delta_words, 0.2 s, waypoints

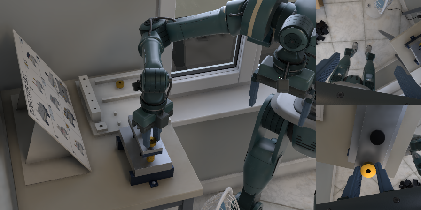R 22 1022 1047, 0 100 0, 71 0 71, 28. L 304 782 910, 0 100 0, -85 0 53, 110. Base. Camera 1171, 3 65 76, 100 -4 0

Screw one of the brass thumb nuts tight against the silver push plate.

R right 1 down 1 near 3 cw 28 close 28 L near 1 B500500500
